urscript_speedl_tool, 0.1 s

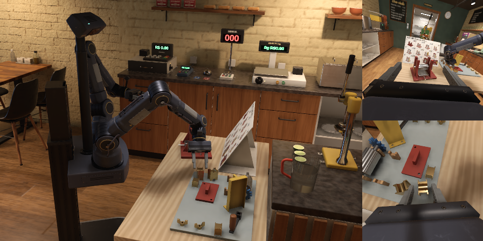R 116 810 1488, 5 77 -64, -100 0 -9, 46. L -181 620 1966, 94 7 -34, -33 -11 -94, 110. Base. Camera 886, 1 36 93, 100 -3 0

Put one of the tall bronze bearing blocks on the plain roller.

speedl(in_tool([-0.009, -0.001, 0.056, 0.00, 0.00, 0.00]), a=5) # right
rq_move(149) # right
speedl(in_tool([0.000, 0.000, 0.000, 0.00, 0.00, 0.00]), a=5) # left
rq_move(0) # left
set_base([0.000, 0.000, 0.00])
